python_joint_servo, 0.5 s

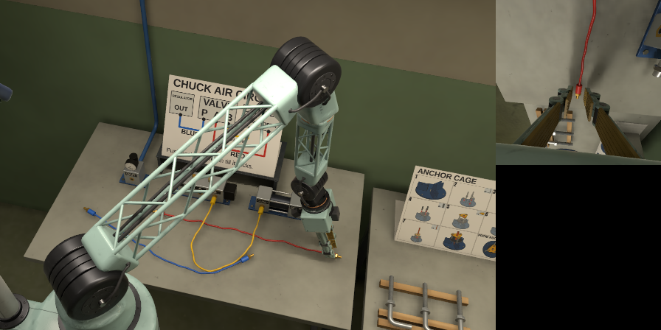R joints 41 58 115 71 -17 -20, 530 -563 52, -3 -35 -94, 100 -6 -1, 29. Torso joints 347. Base. Camera -427 -402 1563, 63 9 -77, 21 -98 5
arm.servo_j([0.717, 1.015, 2.008, 1.238, -0.304, -0.346])
arm.gripper.move(0.029)
torso.move(0.347)
base.move(0.000, 0.000, 0.000)

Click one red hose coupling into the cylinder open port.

arm.servo_j([0.718, 1.048, 1.997, 1.151, -0.315, -0.259])
